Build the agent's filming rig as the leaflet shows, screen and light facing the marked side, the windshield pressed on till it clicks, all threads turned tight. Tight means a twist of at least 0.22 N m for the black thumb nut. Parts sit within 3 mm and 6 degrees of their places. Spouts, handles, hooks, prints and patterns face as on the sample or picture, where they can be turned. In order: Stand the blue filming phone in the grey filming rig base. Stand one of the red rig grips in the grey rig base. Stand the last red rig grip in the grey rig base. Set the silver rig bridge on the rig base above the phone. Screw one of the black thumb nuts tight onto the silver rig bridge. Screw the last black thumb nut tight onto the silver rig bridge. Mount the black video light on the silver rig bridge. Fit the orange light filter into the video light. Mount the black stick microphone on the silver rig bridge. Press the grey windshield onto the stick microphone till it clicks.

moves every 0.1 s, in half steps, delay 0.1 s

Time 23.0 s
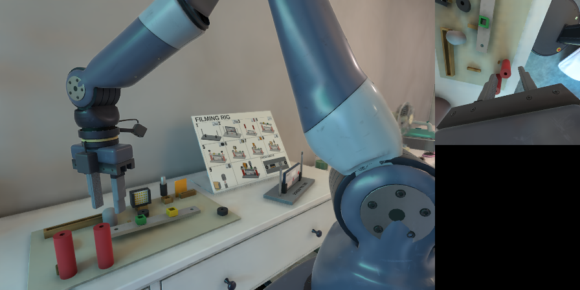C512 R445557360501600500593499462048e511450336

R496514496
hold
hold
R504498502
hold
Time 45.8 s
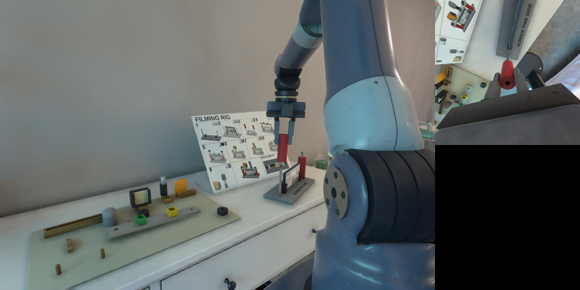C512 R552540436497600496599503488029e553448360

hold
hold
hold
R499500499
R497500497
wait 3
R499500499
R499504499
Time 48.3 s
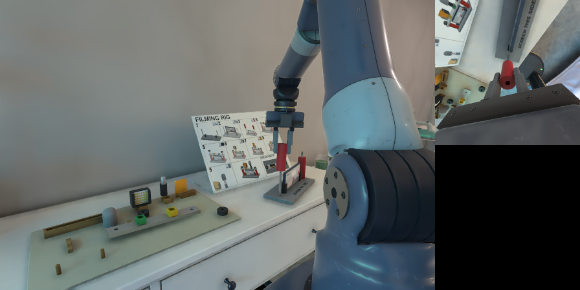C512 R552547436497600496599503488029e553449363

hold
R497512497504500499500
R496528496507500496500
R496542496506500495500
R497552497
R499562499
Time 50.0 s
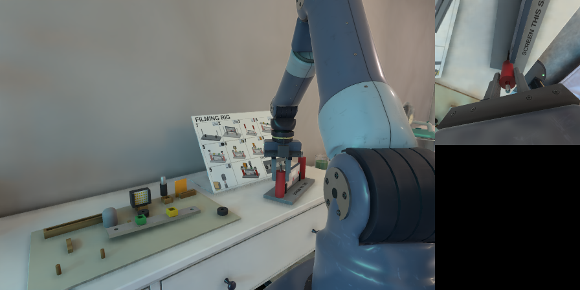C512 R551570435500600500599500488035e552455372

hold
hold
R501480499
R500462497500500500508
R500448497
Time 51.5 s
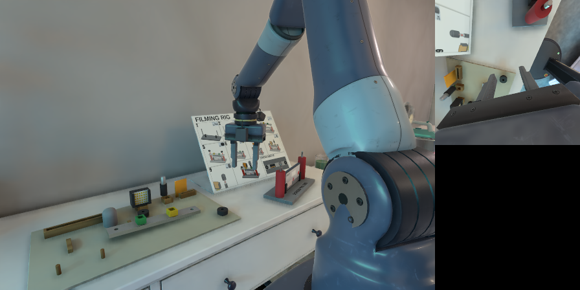C512 R518555421499600499591501459052e541447357

R401522458497530503500
R401522458497530503500
R398522458497528503500
R401522458497526503500
R400522459499526501500
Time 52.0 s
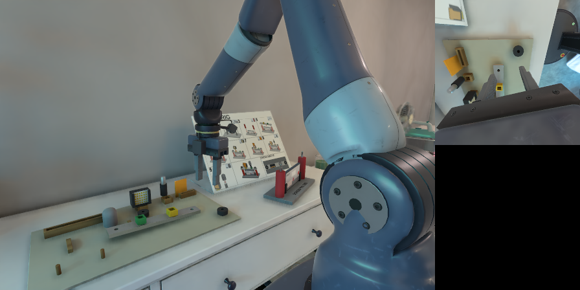C512 R490562410497600498577500436052e530449357

R403522459499526501500
R405524459499524501500
R414528463499520501500
R425530469499516501500
R453528481500512503500
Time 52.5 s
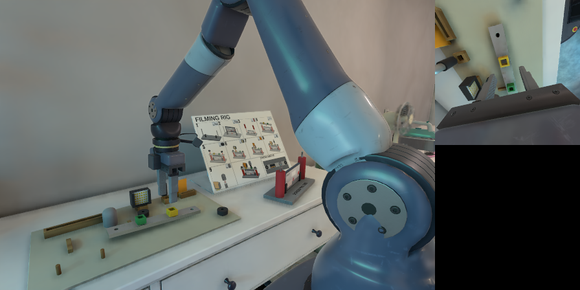C512 R463570399497600497561499421052e513456357

R476526489500506503500
R493514495499502501500
hold
hold
hold
hold
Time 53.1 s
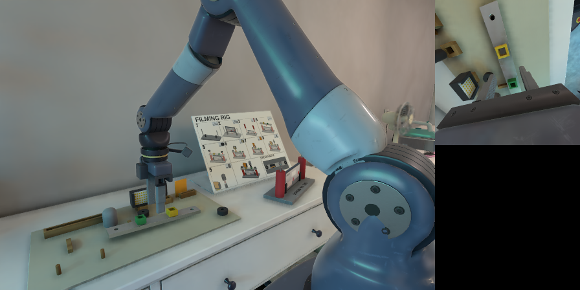C512 R460573398496600497558500419052e510458358

hold
R506498500
hold
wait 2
R501512499500502503500
R503526497
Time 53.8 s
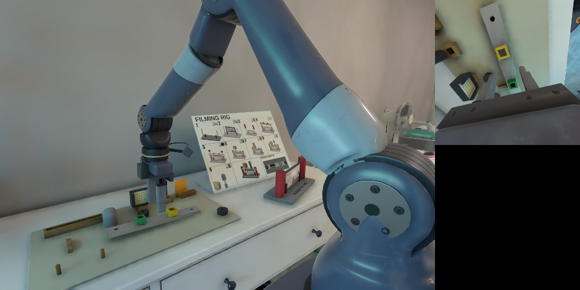C512 R460574398496600497558500419052e510458358

R504536499
R503538500
R501532499
R501520499
hold
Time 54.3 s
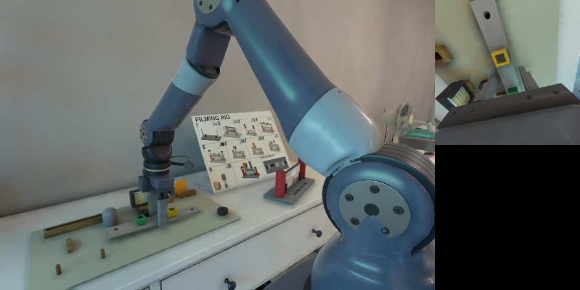C512 R460583397495600497558500418052e507462361

R503502500
hold
R503498500500500500471
hold
hold
hold
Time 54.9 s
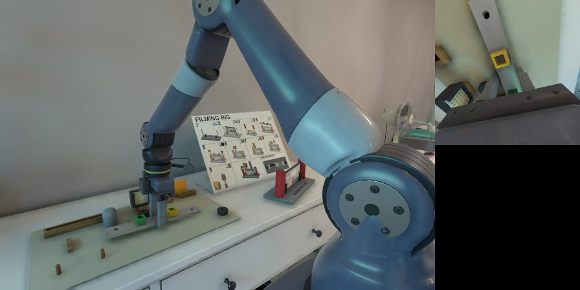C512 R460583398495600497558500418039e506463361

hold
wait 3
R501484499500498500500
R503466500500494500500
R513452505501484501500
R526448511501474501500
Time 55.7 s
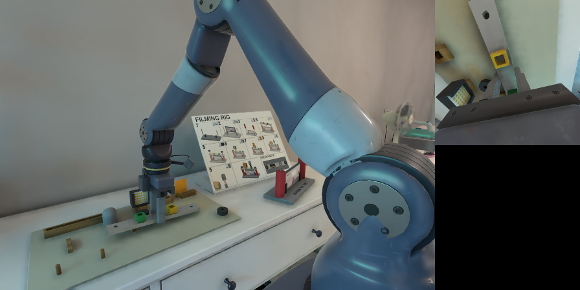C512 R461579398495600497561500420033e509460359

R539450519503466500500
R546456523503464500500
R547466525503464500500
R547472525503462500500
R546474523503462500500
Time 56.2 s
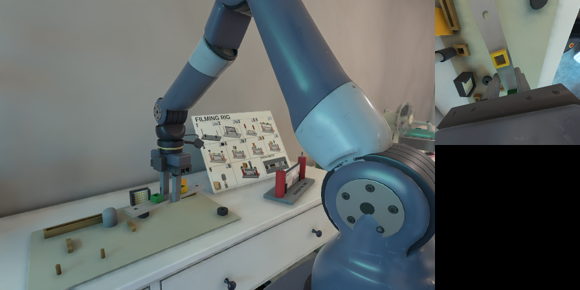C512 R470569403495600497581502441033e517455358

R546478523503464500500
R546480523503462500500
R546482523503462500500
R544482524503464500500
R543484523503462500500
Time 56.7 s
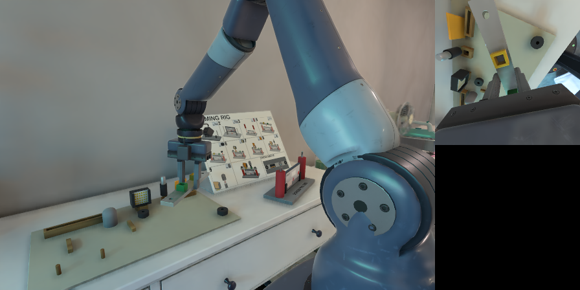C512 R483563410496600498597504477033e525451358

R544486522503462500500
R543486520503462500500
R542486522501462499500
R542486522501462499500
R542486522503462500500
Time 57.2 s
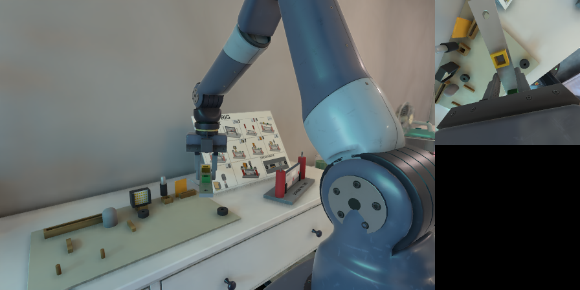C512 R493560415496600498599504509033e530450358

R540486520503464500500
R540488520503464500500
R539488521503462500500
R540486520503462500500
R540486520501462499500
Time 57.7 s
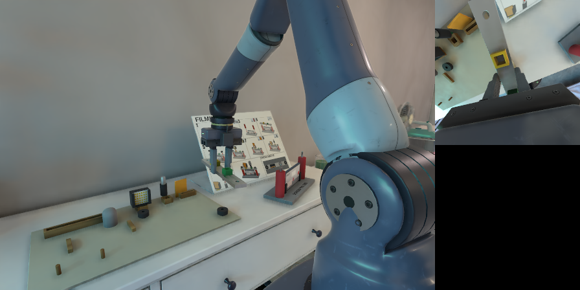C512 R504557421496600499590504543033e535449359

R539486519501462499500
R537488520503462500500
R539488519503462500500
R540488520503462500500
R539486521503464500500
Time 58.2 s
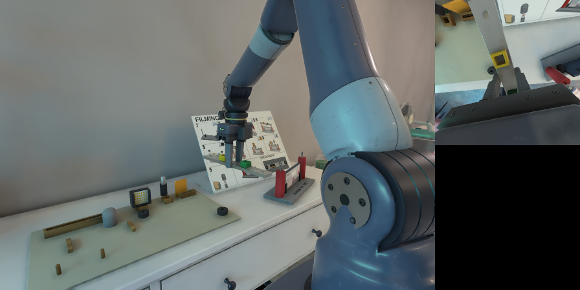C512 R515554427496600499566503575033e540449360

R537486520501464499500
R539488519503462497500
R540488520504462499500
R540486520503462500500
R539486519501462499500
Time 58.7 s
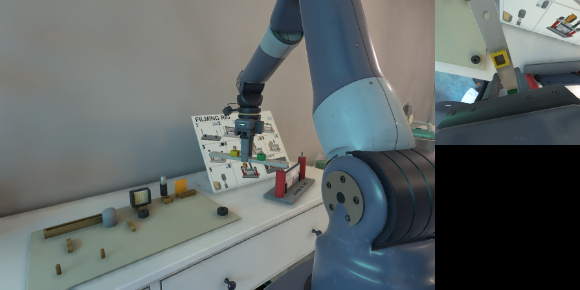C512 R524551433497600500539501592033e543449361

R540486520501462499500
R540486520503462500500
R542488522503462500500
R542488522501464499500
R542488522501464499500
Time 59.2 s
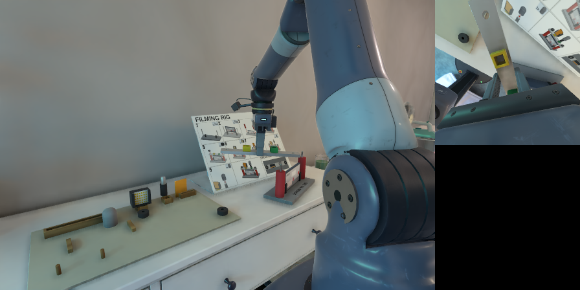C512 R535548439496600501504499600033e547450364

R542486522503462497500
R543486520503462497500
R544488522503462500500
R547492525503464500500
R547494525501462499500
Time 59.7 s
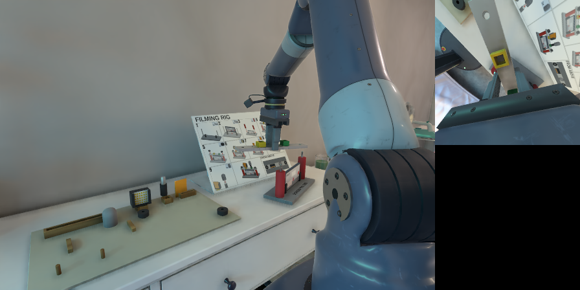C512 R547545445497600501469498595033e551451367

R548494526501462499500
R551498526501462499500
R553506528503462497500
R551514526503464497500
R542526522501466499500
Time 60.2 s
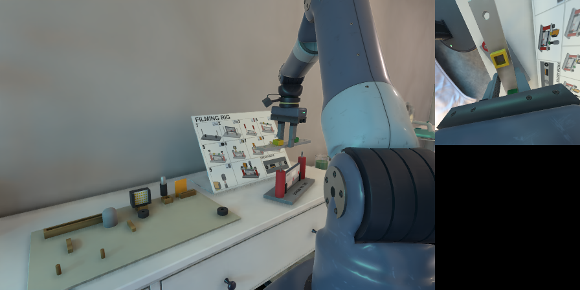C512 R561546453497600502435497576033e557457374

R531536515501470499500
R518534508503478500500
R507522502503486500500
R501510499
hold
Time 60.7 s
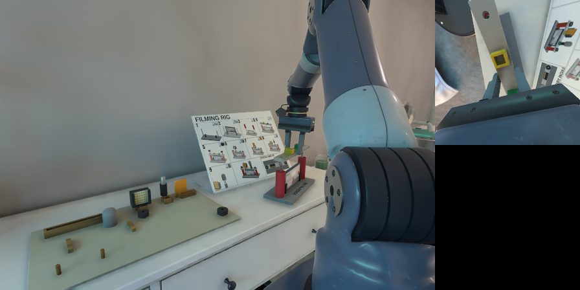C512 R567553456497600503420496560033e559460378

hold
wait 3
R497498497
R497498497500498500500
R497498497
hold
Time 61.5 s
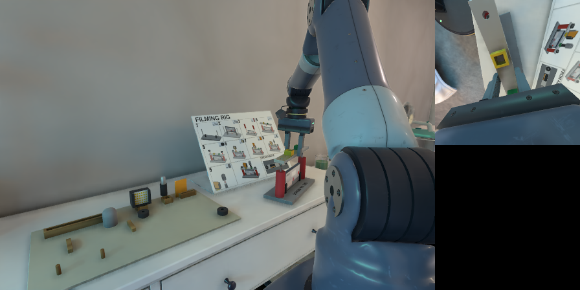C512 R567554456497600502420496560033e559460378

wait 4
R500500497
R500504497500502500500
R500506497
R500508497
R500508497
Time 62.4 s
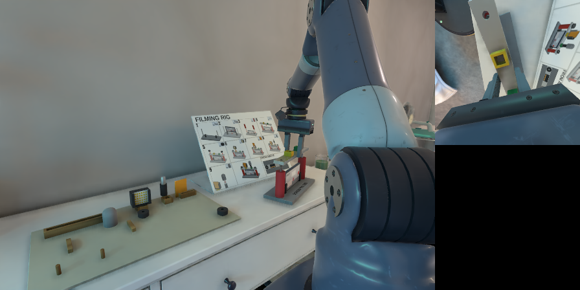C512 R567555456497600502420496560033e559460378

R501506499
R501506499
R501508499
R500508497
R500506497
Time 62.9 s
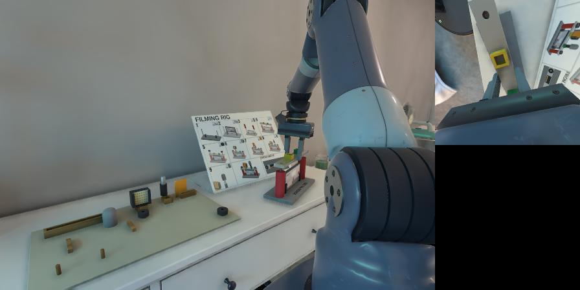C512 R567558456497600502420496560033e559461379

R500506497499500499500
R500508497
R500508497497502497500
R501506499496502496500
R501506499
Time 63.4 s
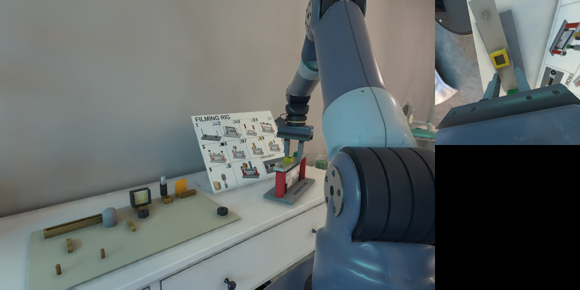C512 R567560456498600501420498560033e559462381

R501508499499500499500
R500504497
hold
hold
R499500499501500499515
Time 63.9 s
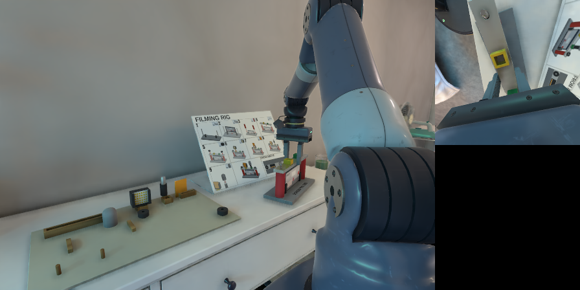C512 R567562456500600500420500560033e559463382

hold
hold
hold
hold
R501482499
R500464497
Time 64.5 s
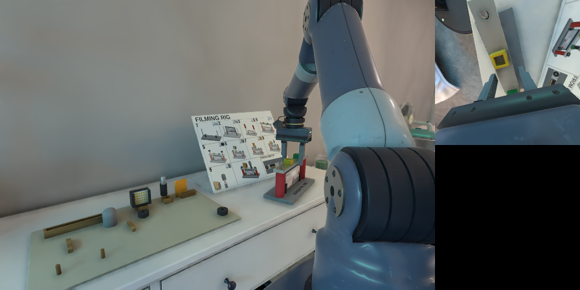C512 R567562456501600500420501560048e559463382

R500450497
R495444494
R474446478
R449456460499502501500
R429476446
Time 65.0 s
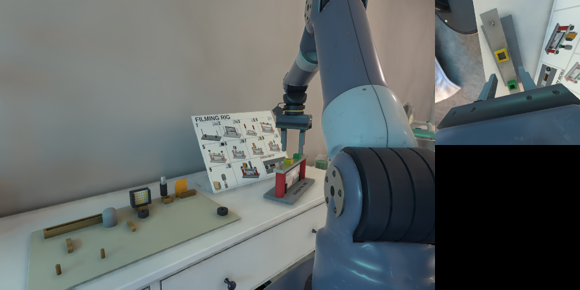C512 R563549453501600500420500560048e556456373

R420498440500502500500
R415514437500502500500
R416520436
R418524437499502501500
R419526439500504503500
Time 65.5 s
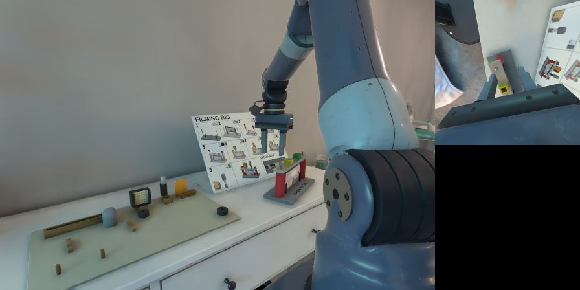C512 R543550438501600500421501562048e549450364

R419528439
R419530439500502500500
R420534440500502500500
R423538443
R426548446500502503500
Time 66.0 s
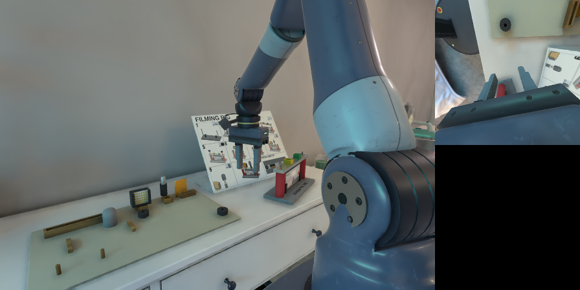C512 R521558422501600500423500564048e541448358

R431556449499504501500
R445562458
R463562472
R481550485
R493534493
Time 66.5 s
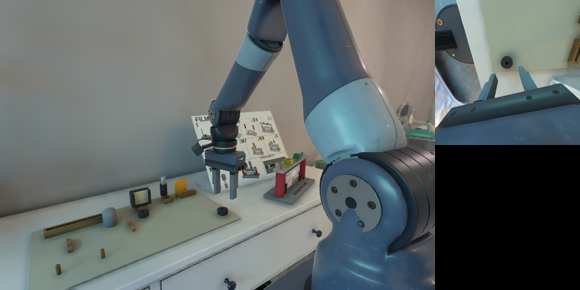C512 R505573410501600500424501565048e531451361

R500516497
hold
hold
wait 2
R503500500
R504500502
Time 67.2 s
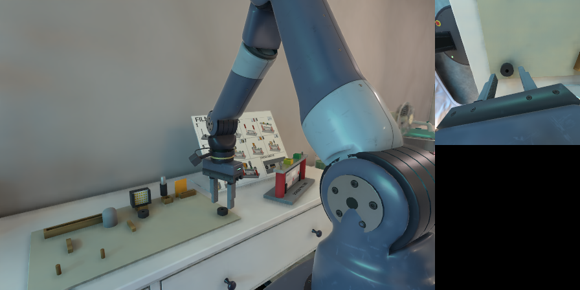C512 R504578409500600500424500565048e529453363

hold
hold
hold
R500508497501500501500
R499518496
R499522496
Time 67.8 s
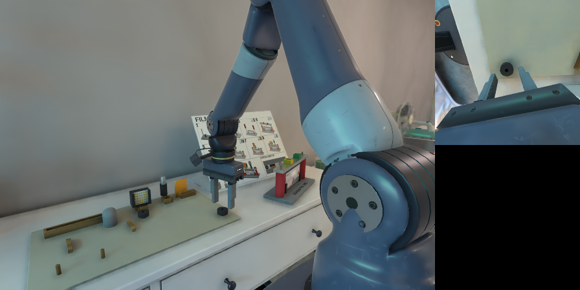C512 R504578409500600500424500565048e529453363

R500522497
R500518497
R501514499
hold
hold
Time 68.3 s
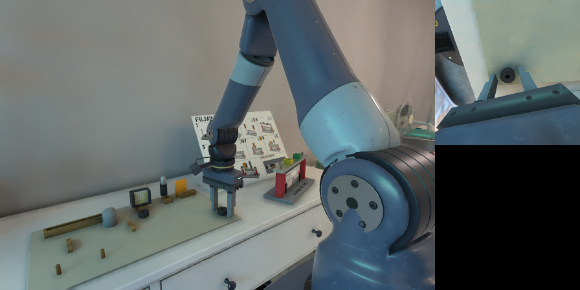C512 R504584409500600500424500565048e527456367

R500500500500500500477
hold
hold
hold
hold
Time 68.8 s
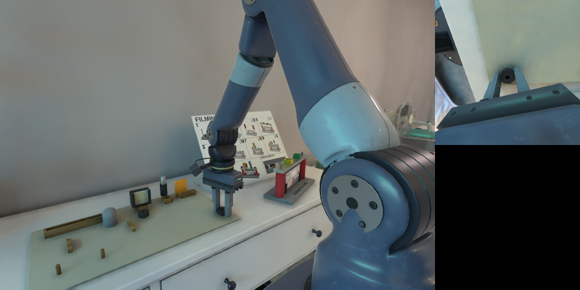C512 R504584409500600500424500565031e527456367

hold
R501498499500500500494
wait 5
R501484499
R503466500
R504444502
R510426507500498500500
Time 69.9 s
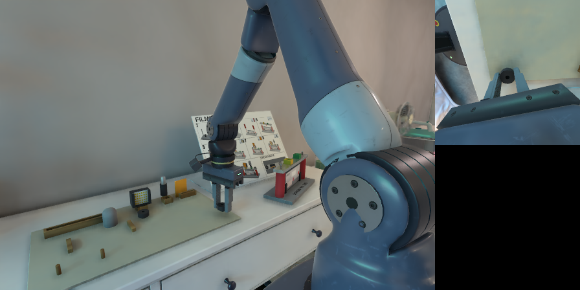C512 R504578409500600500424500565030e529452363

R523414517500496500500
R537414528500494500500
R552424542500494500500
R562438552500494500500
R571454559500492500500
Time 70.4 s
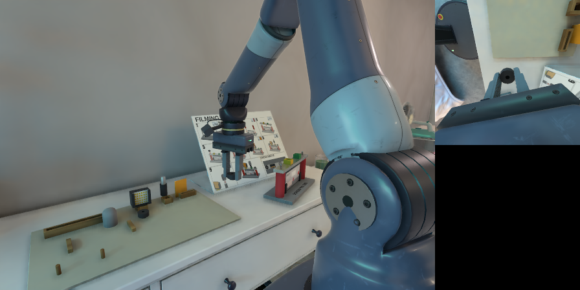C512 R513558417499600500421499562030e537447355

R575466564499492499500
R579476565499492499500
R581484567501492499500
R582486568501492499500
R578488567501492499500
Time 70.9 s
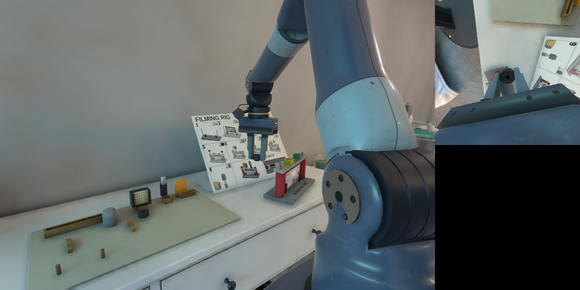C512 R534551434499600500417499555030e545449361

R578490567501492499500
R581490567500492500500
R581488567500494500500
R578488567501494499500
R578490567501492499500
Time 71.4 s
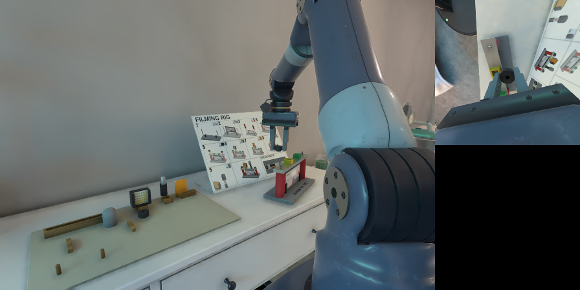C512 R555548453499600499413500550030e553456374

R581492567500492500500
R581496567500494500500
R577502565501494499500
R568514557501494499500
R556522546
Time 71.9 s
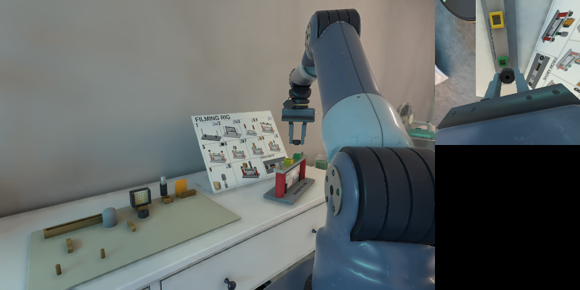C512 R578548473499600499410500543030e564473391

R536524530501498499500
R515522513
R506512503
hold
R500498497
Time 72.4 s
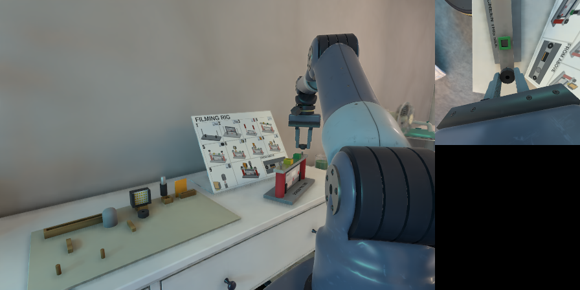C512 R583553477500600500409500542030e567480395

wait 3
R497498497
hold
R497498497
hold
hold
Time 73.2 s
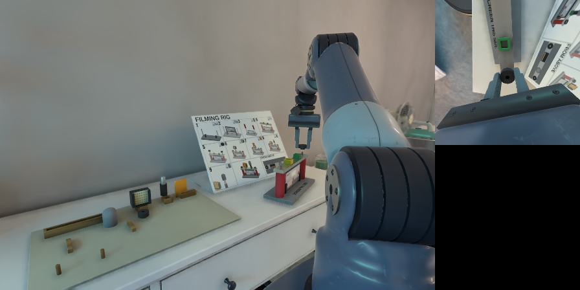C512 R583553477500600500409500542030e567480395

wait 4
R500500497
R501504499
R501506499
R501508499501500501500
R500508497
R500508497
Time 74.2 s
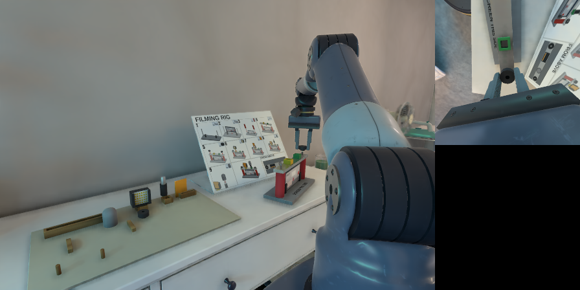C512 R583554477500600500409500542030e567480395

R500508497
R500510497
R500510497
R500508497
R500504497
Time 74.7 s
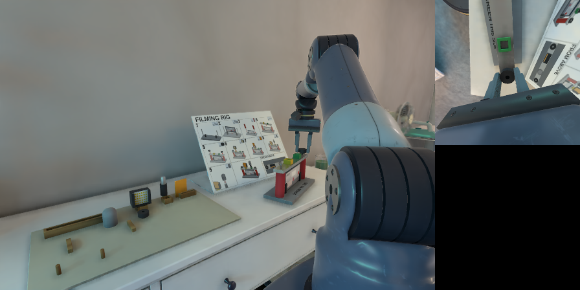C512 R583557477499600501409499542030e567480396

R500502497
hold
hold
R500502497500546500500
R500502497499592501500
R500502497499610501500
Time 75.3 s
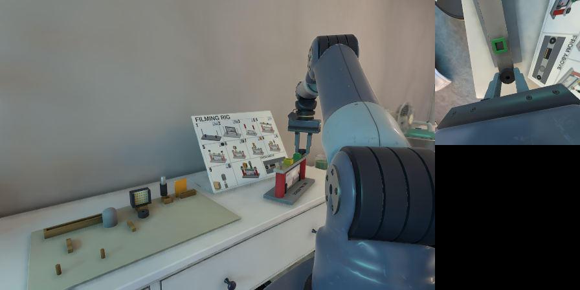C512 R583558477500600501421499562029e567480396

R501502499499612501500
R501502499499612501500
R502502496500612503500
R502502496500614503500
R502502496500612503500
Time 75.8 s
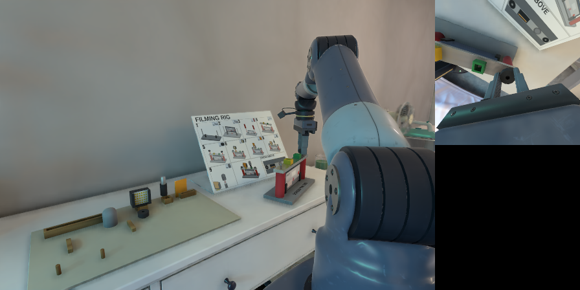C512 R583558477500600500522500598029e567481396

R502502496500614503500
R502502496499612501500
R502502496499612501500
R500502494499612501500
R500502494499614501500
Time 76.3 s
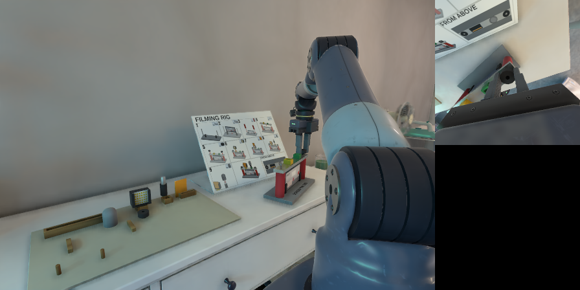C512 R583558477500600500591500540029e567481396

R500502494500612503500
R500502494500614503500
R500502494500612503500
R500502494498610504500
R499502496498612504500
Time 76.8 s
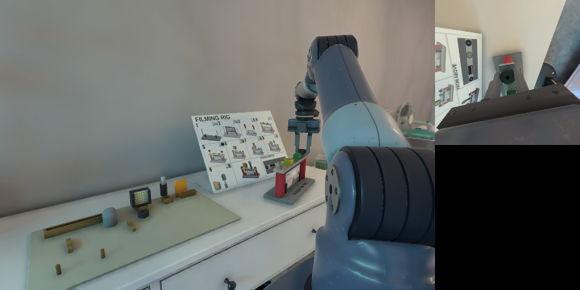C512 R583558477501600500575500433029e567481396

R499502496500612503500
R499502496500612503500
R499502496501612504500
R497502497501612504500
R497502497501614504500
